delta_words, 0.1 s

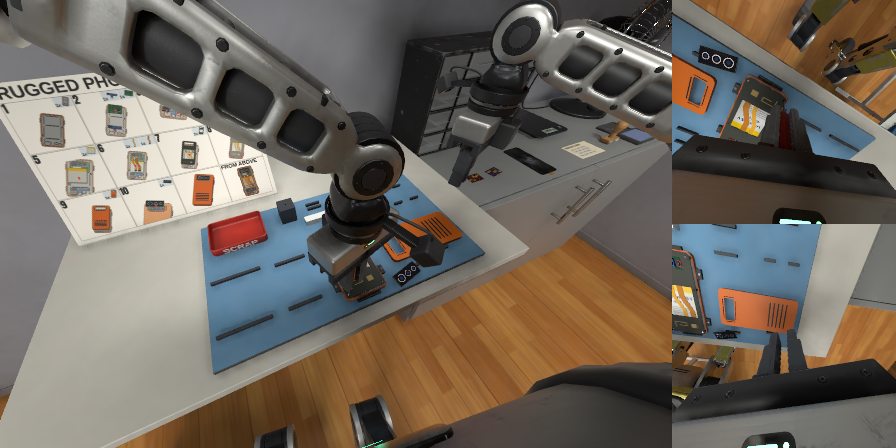R 223 266 360, 0 100 0, 70 0 71, 11. L 23 328 190, 0 100 0, -74 0 -67, 12. Base. Head -15 47. Camera 406, 0 74 68, 100 0 0

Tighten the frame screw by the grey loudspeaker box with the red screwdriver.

R right 0 L down 5 away 1 cw 22 close 12 B500500500 E499500
